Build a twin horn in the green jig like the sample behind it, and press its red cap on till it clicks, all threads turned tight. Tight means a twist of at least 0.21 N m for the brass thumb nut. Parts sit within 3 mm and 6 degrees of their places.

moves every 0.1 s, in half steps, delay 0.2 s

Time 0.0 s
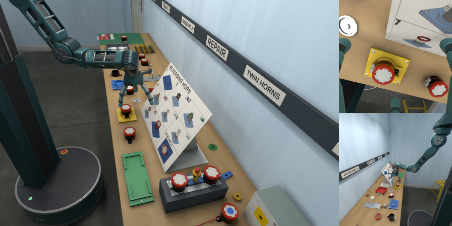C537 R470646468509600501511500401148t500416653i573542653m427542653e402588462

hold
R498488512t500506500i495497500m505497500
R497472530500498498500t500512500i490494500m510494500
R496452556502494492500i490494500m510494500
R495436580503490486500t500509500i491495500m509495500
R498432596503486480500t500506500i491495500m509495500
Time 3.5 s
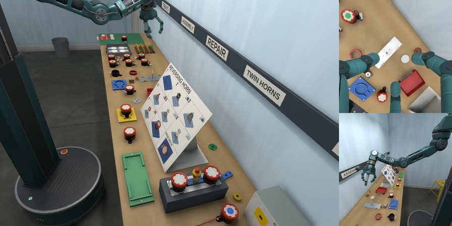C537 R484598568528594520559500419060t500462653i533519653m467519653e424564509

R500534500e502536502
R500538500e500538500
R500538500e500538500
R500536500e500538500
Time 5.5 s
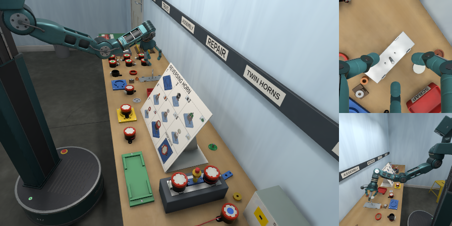C537 R484639568528594520559500419060t500462653i533519653m467519653e424604509

hold
hold
hold
R498504498
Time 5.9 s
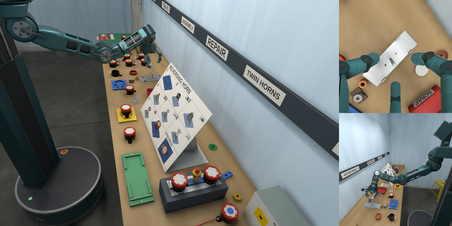C537 R484641568528594521558500419060t500462653i533519653m467519653e424607510

hold
R500504498500498500500t500504500i497498500m503498500
R502510496500488500500t500509500i492496500m507496500
R504522494498480500500t500513500i489494500m511494500
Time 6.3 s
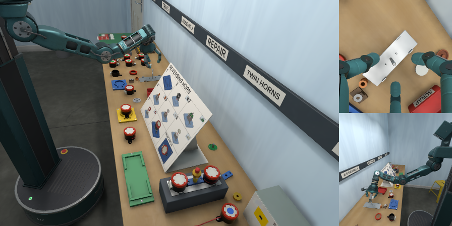C537 R484642568528594521559500419060t500462653i533519653m467519653e424607509

R504542494498484500500t500511500i489494500m511494500
R502558496500492500500t500509497i490494496m511494496
R500556498t500502500i498499500m501499500
R500542500t500505498i495497498m505497498
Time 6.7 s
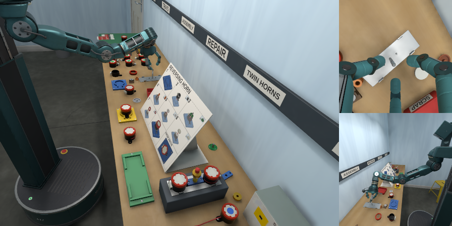C537 R484649567526594523567500426035t500475653i523513653m477513653e425607508

R500524500t500513495i485491493m515491493
Rt500502500i498499500m502499500
R500500500t500496502i504502502m496502502
Rt500491504i510506505
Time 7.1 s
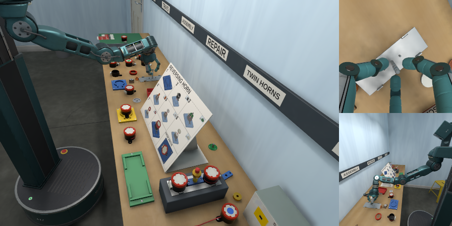C537 R485656567525594523568500426013t500484649i513507648m487507648e425608508

Rt500499502i502501503m498501503
Rt500504500i497499501m502499501
Rt500505500
Rt500505500i495497500m505497500
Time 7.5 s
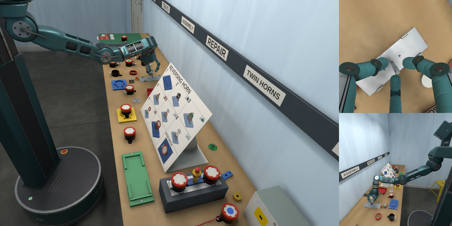C537 R485656567525594523567500426027t500479653i519511653m481511652e425608508

R500498500t500505500i495497500
Rt500505500i495497500m504497500
Rt500505500i495497500m505497500
Rt500505500i495497500m505497500
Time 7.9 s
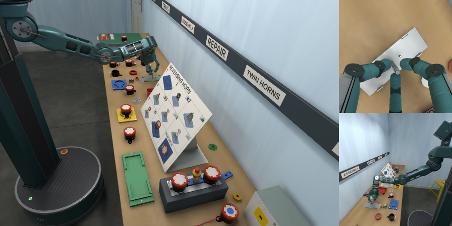C537 R485656567525594523567500426015t500485652i514508653m486508653e425608508

Rt500505500i495497500m505497500
Rt500505500i498499499m505497500
Rt500504498i493496496m506497497
R500502500t500512493i483490489m515491490
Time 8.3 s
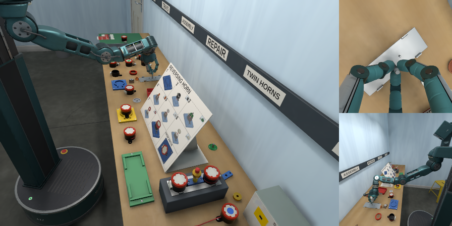C537 R485656567525594523567500426006t500490653i510506654m490506653e425608508

Rt500518488i475485482m523487482
Rt500515491i479488486m518489487
hold
hold
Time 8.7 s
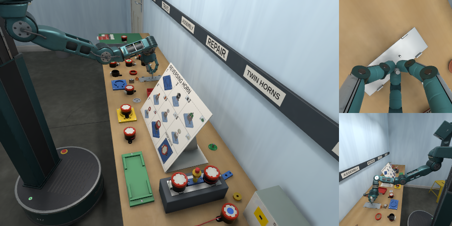C537 R485656567525594523567500426002t500491652i509505653m492504652e425608508

R500480500
R500458500
R500432498t500515491i479488485m519489487
R496416494502504500500t500517490i477486483m521488485
R487418479504514502500t500519488i475485480m523487482
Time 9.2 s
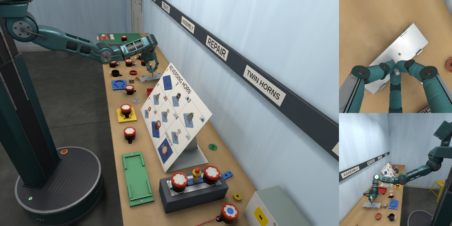C537 R485652567525594523567500426002t500491652i508505653m492505652e425607508

R477430463506528506500t500520487i474484479m525486481
R468448443510542508500
R461458426512552510500
R455472416514556511500
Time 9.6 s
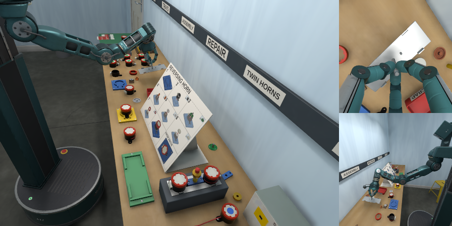C537 R481635561526594522556504417001t500491652i508505652m492505652e424613504

R455482414514558509500
R459490410512558508500
R464494409512556508500
R468498407512554508500
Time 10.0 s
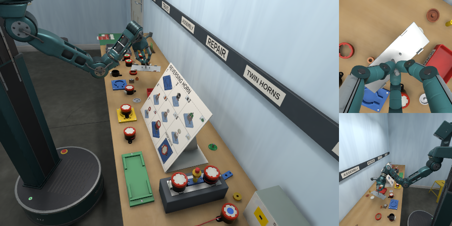C537 R472630544528594520517516403001t500492652i508505652m492505652e416627495

R470500403510552506500
R474500399508550504500
R478502397506548502500
R484504393506546502500
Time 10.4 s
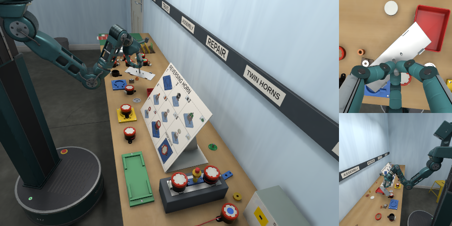C537 R465629523531594516477524406001t500492652i508505652m492505652e409636485

R488504389504542502500
R494504386502538500500
R501504384500534500500
R505506382498530500500
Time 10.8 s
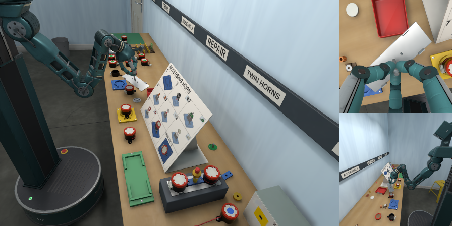C537 R462630502533594511450527418001t500492652i508505652m492505652e405640477

R507504382498526500500
R511504380496522500500
R515504380496518500500
R517504379496514502500
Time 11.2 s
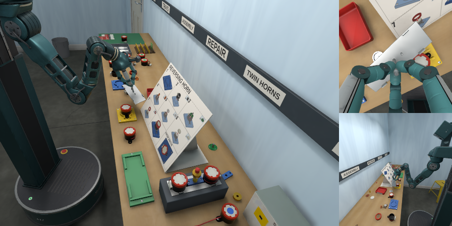C537 R463632473535594502431528433001t500492652i508505652m492505652e402642462

R519504379494512504500
R521502379494510504500
R523502379494506506500
R525502379494504506500
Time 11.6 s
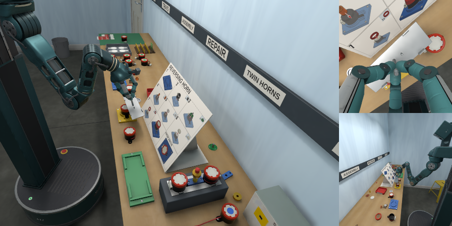C537 R466633450533594496425524439001t500492652i508505652m492505652e403640453

R525500379494502508500i475485480
R525500379494500510500
R525502381496500510500
R527504381496498510500
